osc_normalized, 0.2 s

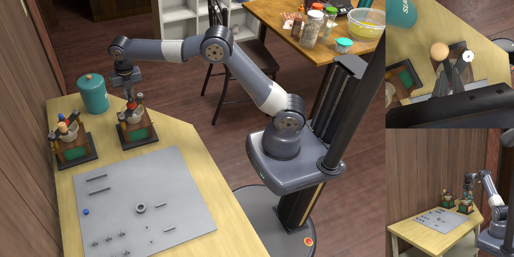R 581 -332 198, 1 -9 -100, -100 -4 0, 13. Base. Camera 645 656 977, -22 -67 -71, -95 33 -1

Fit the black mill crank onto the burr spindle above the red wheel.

[0.001, -0.004, -0.002, 0.027, 0.004, -0.002, 0.59, 0.000, 0.000, 0.000]
